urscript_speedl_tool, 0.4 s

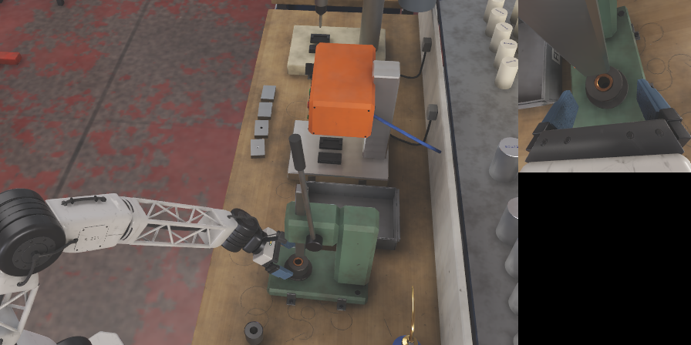R 17 1418 898, 76 64 -11, -15 0 -99, 94. Camera 1502, -4 75 66, 100 5 0

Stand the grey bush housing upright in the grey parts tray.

speedl(in_tool([0.025, -0.001, 0.060, 0.00, -0.01, 0.00]), a=5)
rq_move(60)
